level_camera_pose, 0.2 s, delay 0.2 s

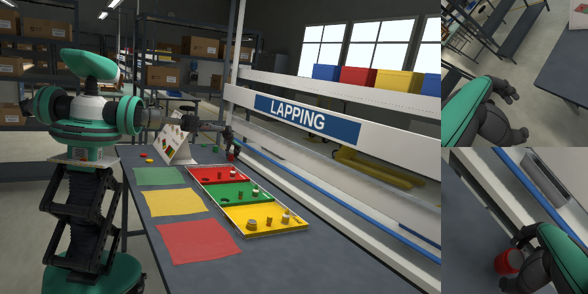R 141 607 1938, -1 100 1, 74 0 68, 60, tips 15 9 124, 24 85 126, 6 84 125, -10 40 66, -21 39 60. L -706 491 1889, -1 100 0, -11 0 -99, 50, tips 15 -14 124, 24 -79 125, 6 -79 125, -10 -40 66, -21 -39 59. Base. Camera 1491, 3 27 96, 99 -11 0
R535652735499600501574500568060t500500500i500500500m500500500r500500500l500500500 L324623722499600500489500401050t500500500i500500500m500500500r500500500l500500500 B500500500

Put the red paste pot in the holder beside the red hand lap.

R535652735499600501574500568045t500508500i500492500m500491500l501500500 Lm500501500
